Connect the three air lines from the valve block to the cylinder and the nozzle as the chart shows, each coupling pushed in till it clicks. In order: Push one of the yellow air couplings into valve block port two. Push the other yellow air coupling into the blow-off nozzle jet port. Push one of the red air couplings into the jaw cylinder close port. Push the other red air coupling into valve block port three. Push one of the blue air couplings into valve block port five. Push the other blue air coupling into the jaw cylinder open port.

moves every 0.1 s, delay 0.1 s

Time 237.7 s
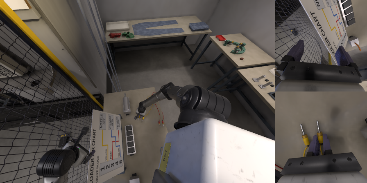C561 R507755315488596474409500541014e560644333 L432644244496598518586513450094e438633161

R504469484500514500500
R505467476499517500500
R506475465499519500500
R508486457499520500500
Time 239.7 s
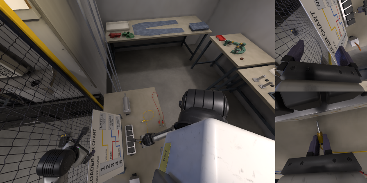C561 R511747253472596493483502599014e588657278 L432644244496598518586513450094e438633161

R499500500
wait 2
R498499499
R495499498500500499500
R494499498
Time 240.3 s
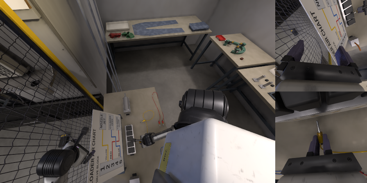C561 R510747253472596493483502598014e587657278 L432644244496598518586513450094e438633161

R494500499
R495500499
R495500499
R495500499
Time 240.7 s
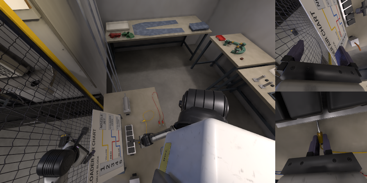C561 R507746252473596493483503598014e585658277 L432644244496598518586513450094e438633161

R494500499
R492500499
R491499499
R488499498
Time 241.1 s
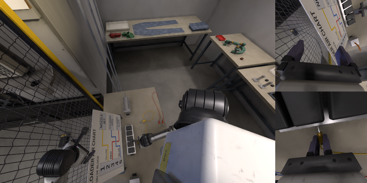C561 R505747252473596493483503598014e583659277 L432644244496598518586513450094e438633161

R485499498
R484499498
R483498498
R480498497
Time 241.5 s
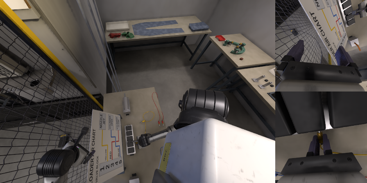C561 R503746251474596493483503598014e580659276 L432644244496598518586513450094e437633161

R476497497
R475496497
R478496498499500503500
hold
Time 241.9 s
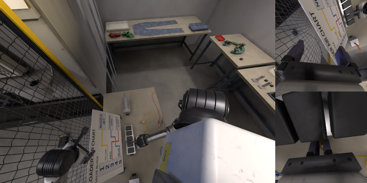C561 R500746251476597493483503598014e577660276 L433644244496598518586513450094e437633161

hold
hold
R486497499
R493499499
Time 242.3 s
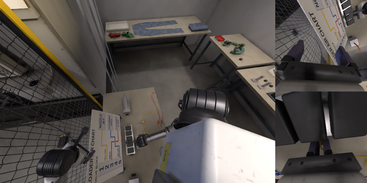C561 R500746251476597493482503598014e577660276 L432644244496598518586513450094e437633161

R499500500
R503500501
R503500501
hold
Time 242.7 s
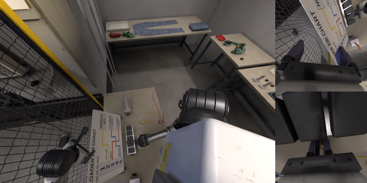C561 R501747251473596492483503598014e580660276 L432644244496598518586513450094e438633161

hold
hold
hold
R501500500
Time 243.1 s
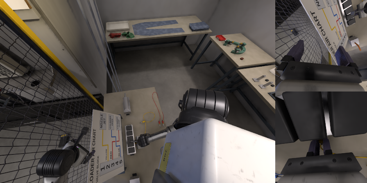C560 R501748252473596493484503599014e580661276 L432645245496598518585513449094e437634163

hold
hold
hold
R501500500500500500515
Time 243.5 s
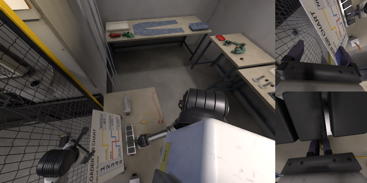C561 R501747251473596492483503598014e580660276 L432644244496598518586513450094e438633161

hold
hold
hold
hold
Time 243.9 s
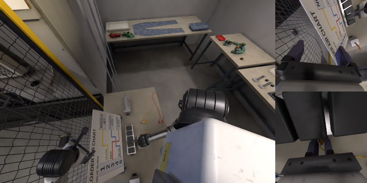C561 R501747251473596492483503598028e580660276 L432644244496598518586513450094e438633161

hold
hold
hold
hold
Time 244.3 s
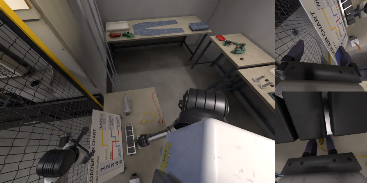C561 R501747251473596492483503598029e580660276 L432644244496598518586513450094e438633161

R506490502
R513480505
R520475516500499500500
R521476528500497500500
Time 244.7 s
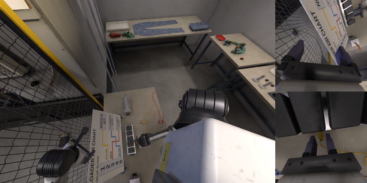C560 R505743253473596492484503599029e588659279 L432645245496598518585513449094e437634163

R520484540501496500500
R518493548501496500500
R516499551501496501500
R516503552501496501500
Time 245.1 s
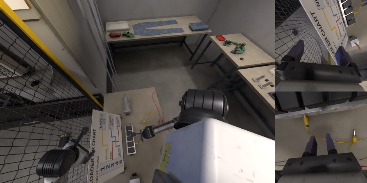C561 R512736270473596492477502597029e594651297 L432644244496598518586513450094e438633161

R516508549501496500500
R515513548500496500500
R514517545500497500500
R513519541501497500500
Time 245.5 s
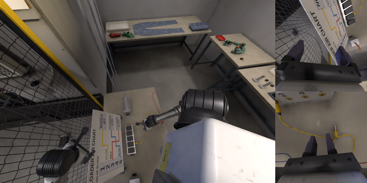C561 R519740291473596491471501596029e594645312 L432644244496598518586513450094e438633161

R509517529501497500500
R506512519
R503507510500499500500
hold
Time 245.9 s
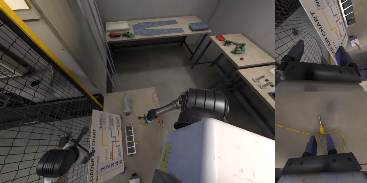C561 R522746302473596491469500595029e591644318 L432644244496598518586513450094e438633161

hold
R500500500
hold
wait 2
R490501496
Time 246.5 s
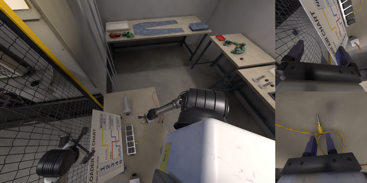C561 R522746303473596491468500595029e591644318 L432644244496598518586513450094e438633161

R480503493
R475508491500500501500
R479514493
R489519496
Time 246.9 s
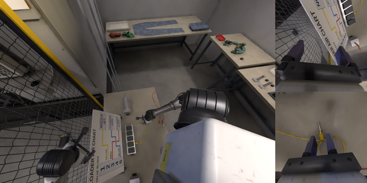C561 R515749300472596491468500595029e585649315 L432644244496598518586513450094e438633161

R498520499
R507513503
R512505504
R513501504
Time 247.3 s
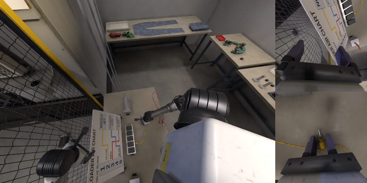C561 R514755300472596491468500595029e582651313 L432644244496598518586513450094e438633161

R511501503
R507500502
R504500502
hold
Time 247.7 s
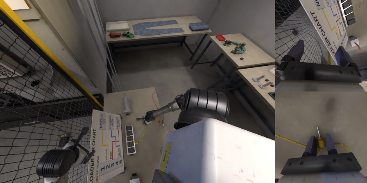C561 R518756301472596491468500595029e584649314 L432644244496598518586513450094e438633161

hold
hold
R503500501500499500500
R507501502500498500500
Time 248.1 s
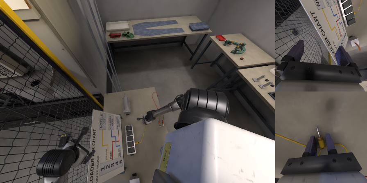C561 R519756301472596491468500595029e584649314 L432644244496598518586513450094e438633161

R509501502
R508501502500499500500
R505501502500499500500
hold
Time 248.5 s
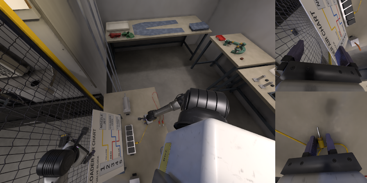C561 R521756302472595490466500594029e585648315 L432644244496598518586513450094e438633161

hold
R502501502500500499490
R502501502500500499490
R502501502501500499490
